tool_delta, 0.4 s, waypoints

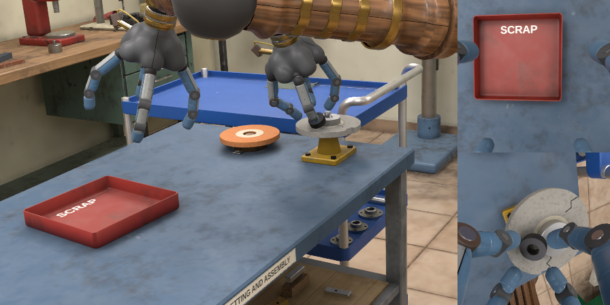R 154 454 1665, 30 92 26, 96 -28 -11, 51, tips 0 -35 179, 35 0 178, 0 35 178, -35 0 178. L -201 369 1424, -32 93 16, -5 -19 98, 169, tips 0 95 179, 95 0 179, 0 -94 179, -95 0 179. Camera 585, -2 31 95, 100 8 0

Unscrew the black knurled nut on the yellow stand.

R500500524500500500495t500504499i496500499m500496499r504500499 L500501500500500500501t500500499i500500500m500500500r500500500
